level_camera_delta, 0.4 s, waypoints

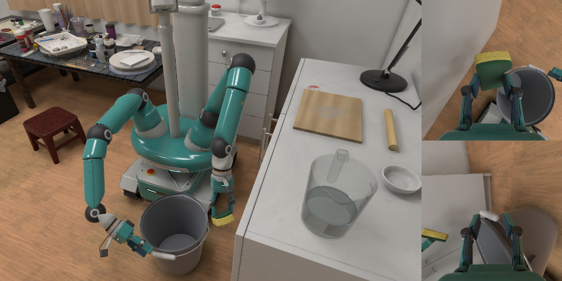R -239 988 562, 76 57 -31, -53 82 22, 46. L 43 824 621, 3 92 -40, -98 -5 -17, 46. Camera 1254, 0 63 78, 100 0 0

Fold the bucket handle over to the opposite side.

R532524490500499500500 L500500499500500500499
